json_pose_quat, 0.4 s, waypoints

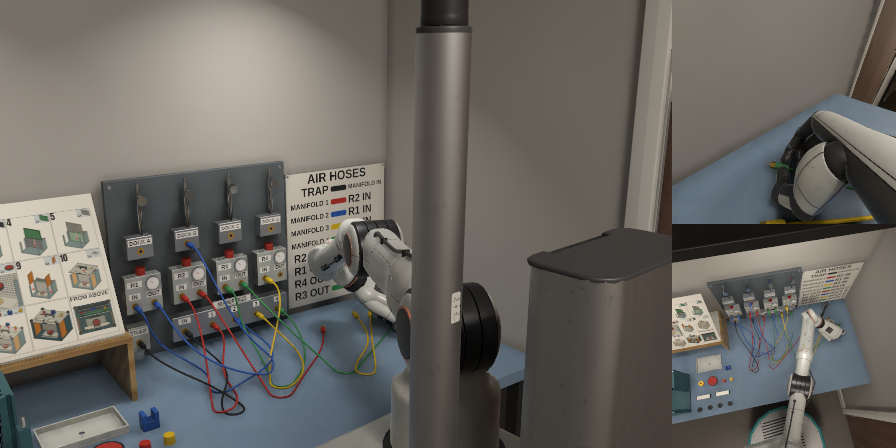R 693 -538 -1, 28 -50 -82, -88 -48 -1, 0, tips 25 52 154, 26 78 156, 9 62 94, -14 58 84, -30 58 75. Base. Camera -507 652 689, 75 -61 -25, -63 -77 -1
{"arm": {"position": [0.693, -0.538, -0.001], "rotation": [0.150, 0.821, -0.485, 0.261], "gripper": 0.000, "thumb": [0.025, 0.052, 0.154], "index": [0.026, 0.078, 0.156], "middle": [0.009, 0.062, 0.094], "ring": [-0.014, 0.058, 0.084], "little": [-0.030, 0.058, 0.075]}, "base": [0.000, 0.000, 0.000]}

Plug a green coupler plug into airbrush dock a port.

{"arm": {"position": [0.684, -0.530, 0.027], "rotation": [0.151, 0.821, -0.485, 0.262], "thumb": [0.025, 0.056, 0.152], "index": [0.027, 0.074, 0.154], "middle": [0.009, 0.064, 0.089], "ring": [-0.014, 0.059, 0.080], "little": [-0.030, 0.059, 0.072]}}
